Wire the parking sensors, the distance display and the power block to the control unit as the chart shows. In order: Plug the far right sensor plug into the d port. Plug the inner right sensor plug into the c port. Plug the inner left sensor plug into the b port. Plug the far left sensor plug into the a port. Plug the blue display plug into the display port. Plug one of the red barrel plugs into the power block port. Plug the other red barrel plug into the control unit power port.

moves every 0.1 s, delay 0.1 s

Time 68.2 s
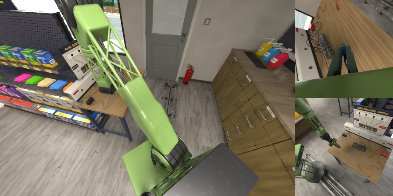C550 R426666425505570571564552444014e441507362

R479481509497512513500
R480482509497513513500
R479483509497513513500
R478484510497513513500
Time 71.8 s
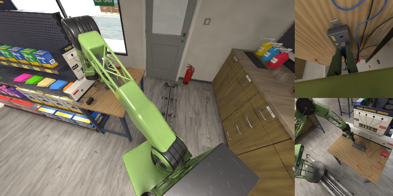C550 R382684460513586550403500525014e423538379

R500505500
hold
R500501500
hold
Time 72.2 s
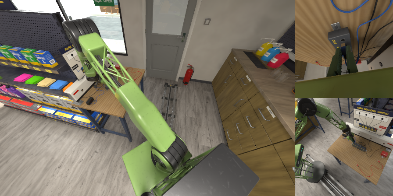C550 R382686460513586550403500525014e423539380

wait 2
R500504499
R500508499500500501500
R499509499
R500507500
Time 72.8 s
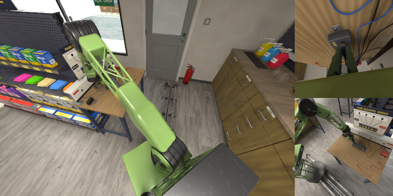C550 R382689460512586550403499526014e422540381

R500508500
R500510500
R500511500
R500510500
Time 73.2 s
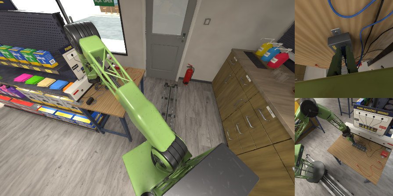C549 R382691460512585551403499525014e421542381

hold
hold
R501503500500500500500
R500500500
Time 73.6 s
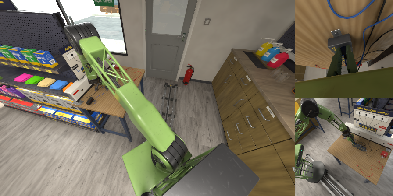C550 R382692460513585551403499525014e420543381

R500499500500500500500
hold
hold
R500499500500500500513
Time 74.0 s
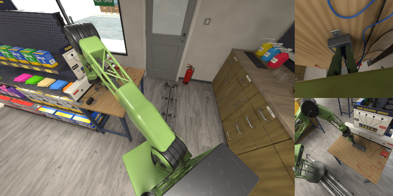C550 R382692460513585551403499525014e421543381

hold
R500500500
hold
hold
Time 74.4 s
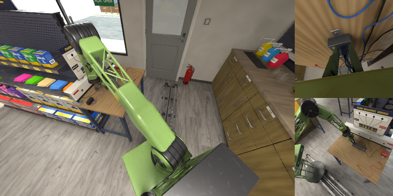C550 R382692460513585551403499525027e420543381

hold
R499492495
R498483489
R497472484
R496466482
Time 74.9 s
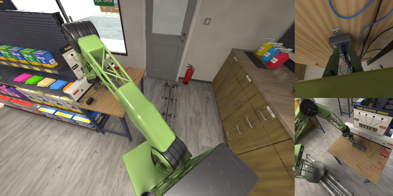C550 R381687457512585551403499525027e422537377

R497465481496502503500
R499467482492503507500
R503474487489504509500
R504480491488505509500
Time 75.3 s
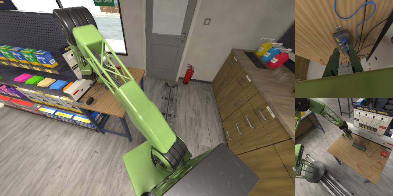C549 R381671448507590542405493530027e429524371

R506486496488505508500
R511489500488504508500
R514492503487504508500
R515496506486505507500
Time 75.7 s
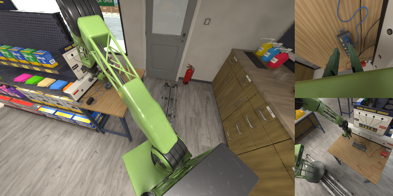C550 R384666447499596528408488537027e439519374

R515500507486505507500
R515502508485505507500
R517503508483505506500
R516504509482505506500
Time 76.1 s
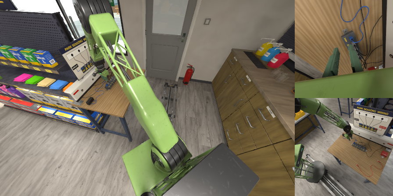C550 R392666451489599503413489548027e447521383

R515505509482506506500
R515506508482506505500
R515506508482505504500
R515506508482504503500
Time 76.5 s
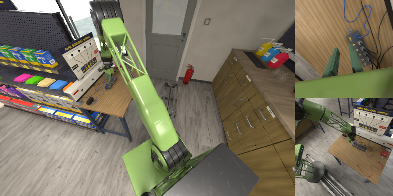C550 R399668454481596478418497557027e454529395

R515505508482504503500
R514505507481504503500
R514505507481504502500
R512505506483503501500
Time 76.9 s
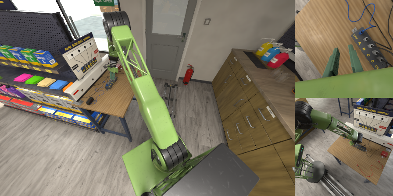C550 R404669457476587457421508561027e460541408

R510504505486502500500
R508502504489502500500
R506502503492501500500
R504502501495501500500
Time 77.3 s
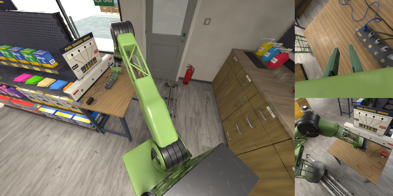C550 R409671460473576441423520560027e462550415

R501502501
R501500501
hold
hold
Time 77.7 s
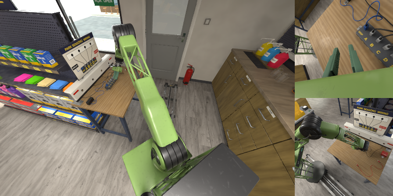C550 R409671460473575439424522561027e463551416

hold
B503498500
B508492501
B515484502
B523478503
